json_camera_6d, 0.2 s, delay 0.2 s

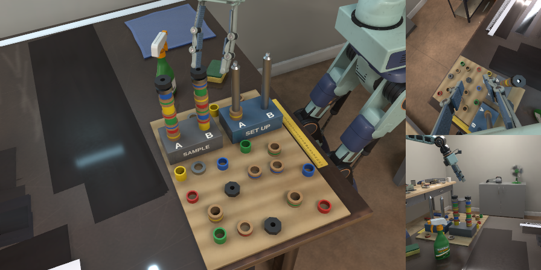R 17 -159 756, -12 92 37, -91 -25 34, 53. Camera 834, -8 -67 -74
{"arm": {"position": [0.017, -0.159, 0.756], "rotation": [-0.405, 0.296, -0.865, -0.907, -0.251, 0.338], "gripper": 0.053}}

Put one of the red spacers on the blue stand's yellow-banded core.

{"arm": {"position": [-0.020, -0.072, 0.754], "rotation": [-0.453, 0.273, -0.849, -0.879, -0.298, 0.373], "gripper": 0.053}}
